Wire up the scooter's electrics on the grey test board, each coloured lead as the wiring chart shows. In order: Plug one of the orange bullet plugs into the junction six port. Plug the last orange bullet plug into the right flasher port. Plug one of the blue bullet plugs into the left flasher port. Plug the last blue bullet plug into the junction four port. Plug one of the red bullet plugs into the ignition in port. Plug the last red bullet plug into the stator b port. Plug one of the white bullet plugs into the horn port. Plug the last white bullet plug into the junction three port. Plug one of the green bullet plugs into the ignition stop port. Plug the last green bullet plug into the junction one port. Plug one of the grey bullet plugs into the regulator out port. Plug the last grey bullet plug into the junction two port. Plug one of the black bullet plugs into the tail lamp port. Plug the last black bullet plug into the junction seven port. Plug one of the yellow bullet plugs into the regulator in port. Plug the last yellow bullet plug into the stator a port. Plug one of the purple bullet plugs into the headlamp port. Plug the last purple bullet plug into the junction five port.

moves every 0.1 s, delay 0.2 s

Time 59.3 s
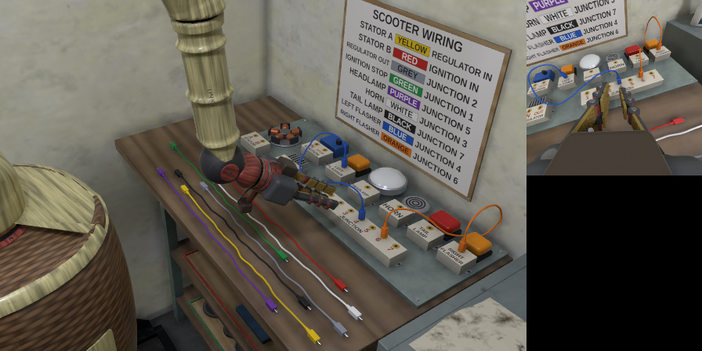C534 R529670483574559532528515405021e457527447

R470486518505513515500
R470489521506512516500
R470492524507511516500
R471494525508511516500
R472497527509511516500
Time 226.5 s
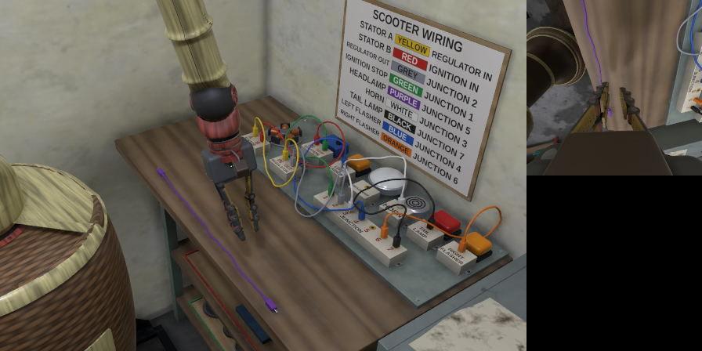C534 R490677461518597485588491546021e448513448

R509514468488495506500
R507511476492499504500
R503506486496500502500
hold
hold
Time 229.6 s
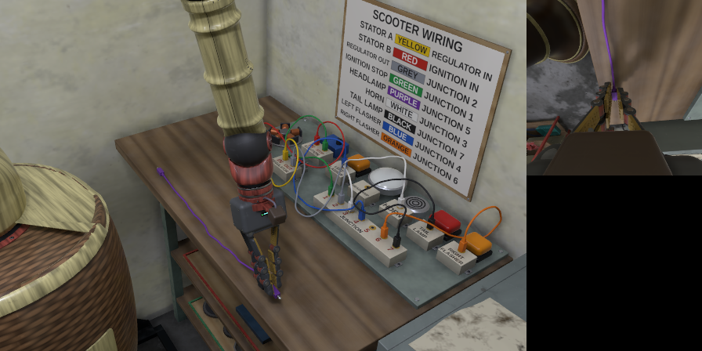C534 R502685439516597480589494545010e459518436

R512476517515513495500
R514476519516513495500
R514477520516512495500
R516477523516511495500
R517478524516511496500
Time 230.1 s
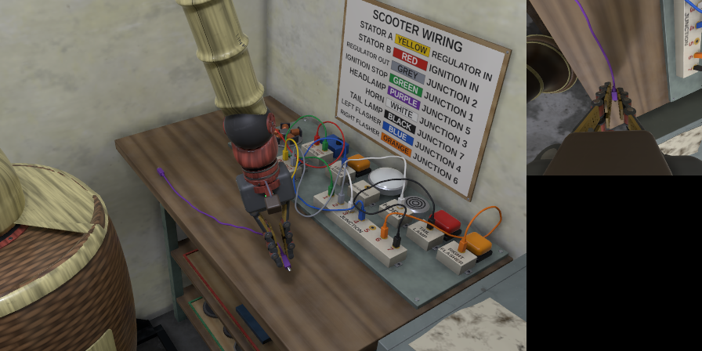C534 R509673448523597502595477519010e455509430

R518479527517511496500
R520481529518511496500
R521481532518510496500
R521482533518510497500
R523483535518509497500
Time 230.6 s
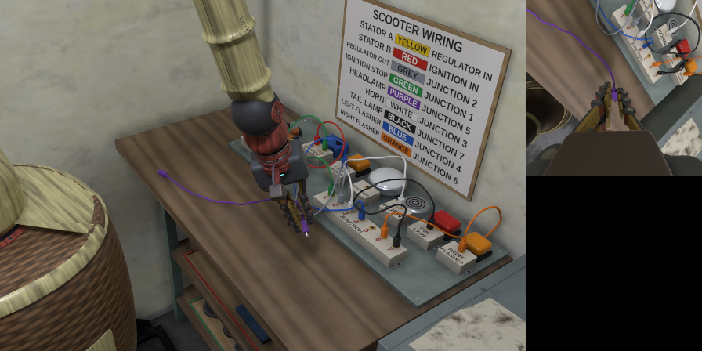C534 R519663461533591524594468491010e459503430

R524485537519509497500
R525487539519509497500
R526489539519508497500
R527491540519508497500
R526494539520508497500
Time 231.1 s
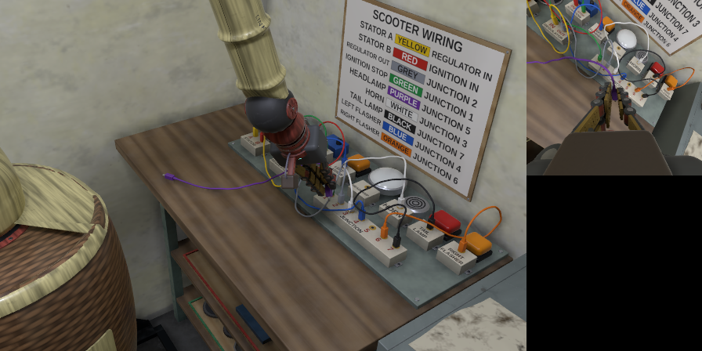C534 R532655480543578545589471465010e464507433

R525499539519508497500
R524502538519509497500
R523506536519509498500
R521511533519509498500
R519517530519510498500
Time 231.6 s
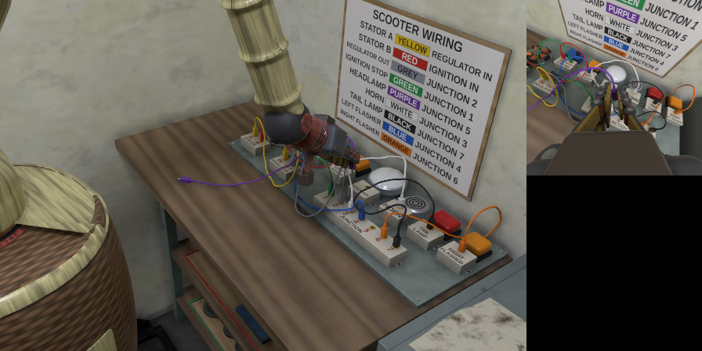C534 R547655500554558560581483444010e471520441

R517521527518510498500
R514527523518511498500
R510531518516511498500
R504531511511508498500
R501524506506505499500
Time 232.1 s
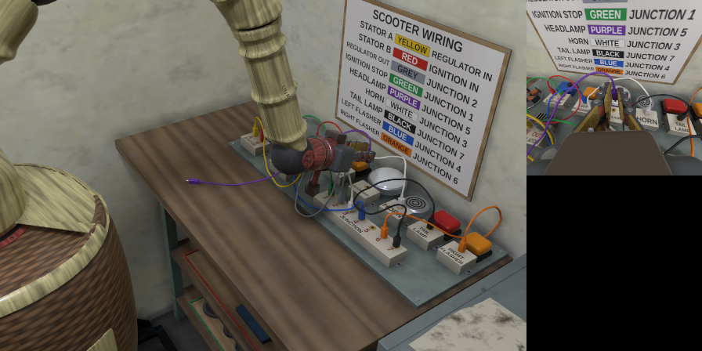C534 R557665514567536565569502428010e478546452

R499513502
R498504500
hold
hold
hold
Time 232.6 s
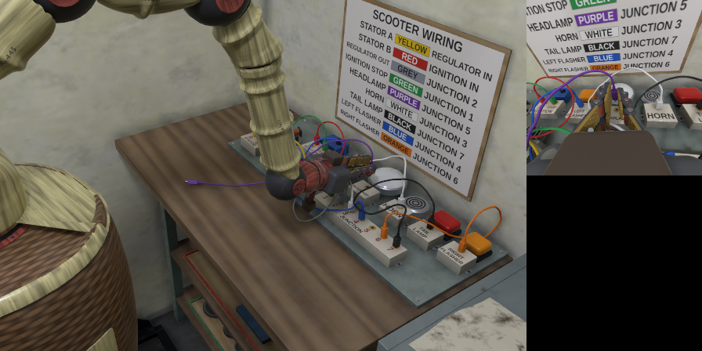C534 R558674516571531563564507424010e478554455

hold
hold
R498507500498498498500
R498515500497497497500
R498517499498498497500
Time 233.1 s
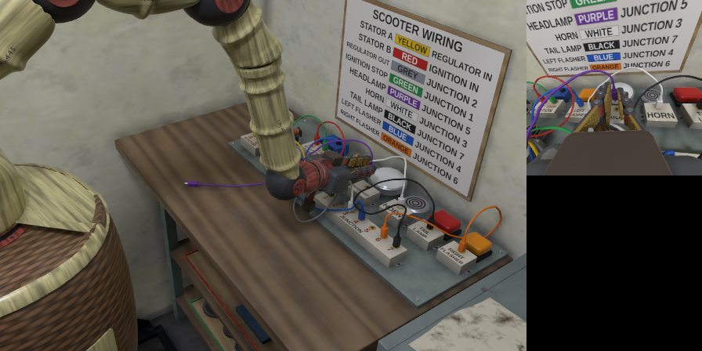C534 R558675517571531563565506424010e479555455

R499511499
R498507499
R498505499500500500500
R497507499
R497510498
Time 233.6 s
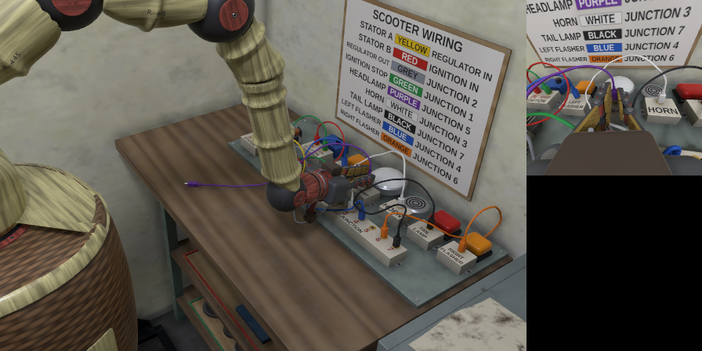C534 R558681517571531564567503425011e480561455

R497513498
R497515498
R496514498
R497511498
R497503499
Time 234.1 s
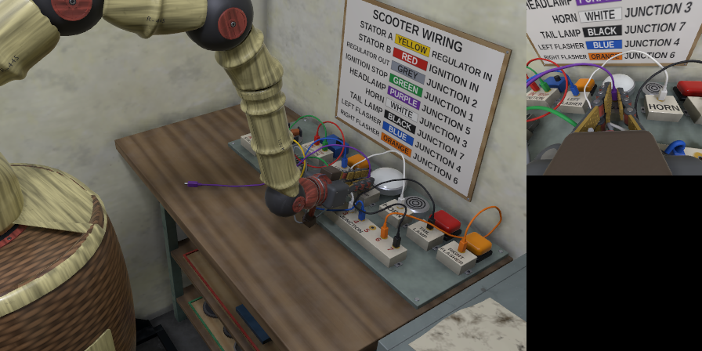C534 R558684517571529564566502425010e480565455

R498497499
R498496499
hold
hold
R498499499
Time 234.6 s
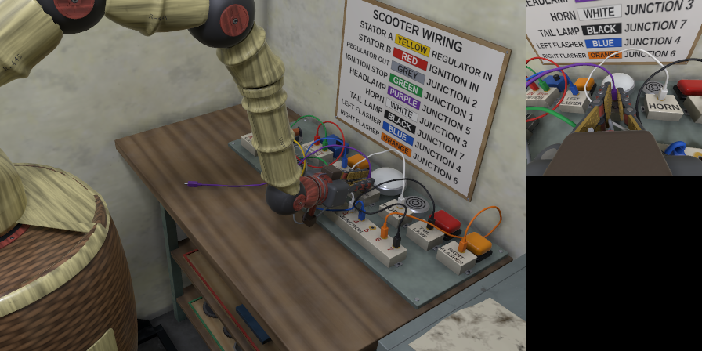C534 R558683517570531564566503425010e480563455

R498500499500500500510
R498501499
hold
hold
hold
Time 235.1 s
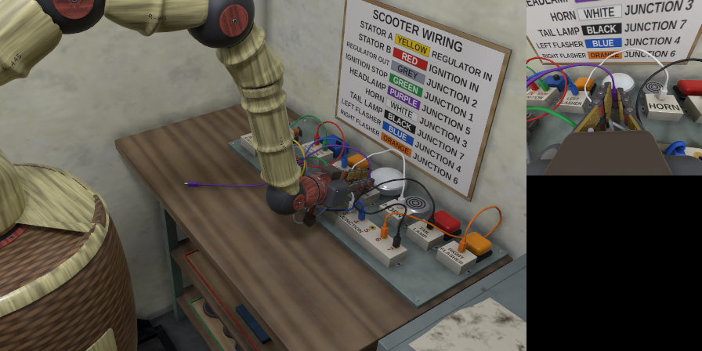C534 R558684517571531564566502425013e480563455

hold
R497498498
R489488493500500502500
R481477488498502504500
R480471489495507505500
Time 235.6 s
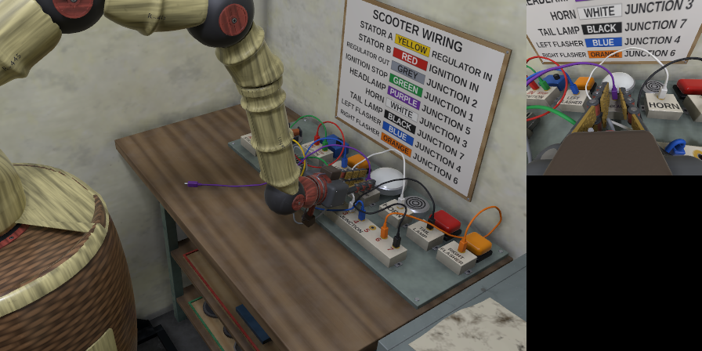C534 R557683516570533563566503425021e479561455

R482472495491512507500
R482472500489514508500
R481470502489514509500
R477468501490514511500
R473465501490513513500
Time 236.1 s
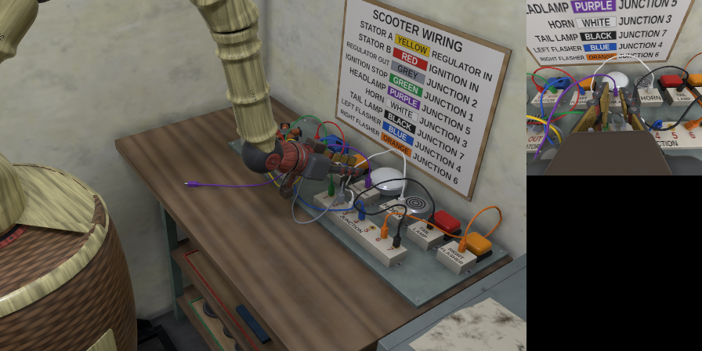C534 R547669512575550544551498414021e467536461

R467467503492511515500
R463470505495508517500
R461476506499506519500
R462481507502505520500
R463489508504504520500
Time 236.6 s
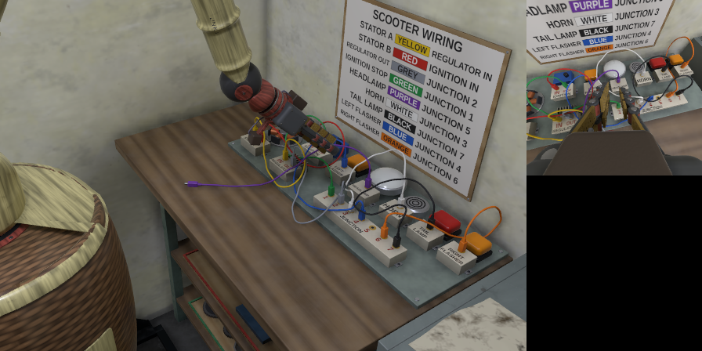C534 R530655514564572525536500407021e451512462

R464494508506503520500
R464499508507503519500
R465502508507503519500
R465506508507504519500
R466509508506504520500
